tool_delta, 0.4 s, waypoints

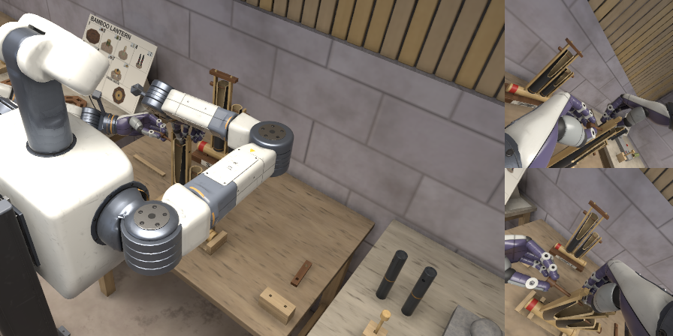R -121 791 1030, 1 100 1, 56 -1 83, 0, tips 14 41 124, 22 55 126, 3 55 125, -12 66 122, -28 68 109. L -197 802 1064, 78 4 -62, -62 -1 -78, 6, tips 14 -37 125, 21 -58 126, 4 -59 125, -12 -70 122, -28 -72 109. Base. Camera 1133, 7 65 76, 99 -10 0

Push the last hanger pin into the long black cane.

R500499500t500507498i500496499m501497499r500500500l500500500 L501500515500500500494t499500500i501503498m500505498r500500500l500500500 B500500500
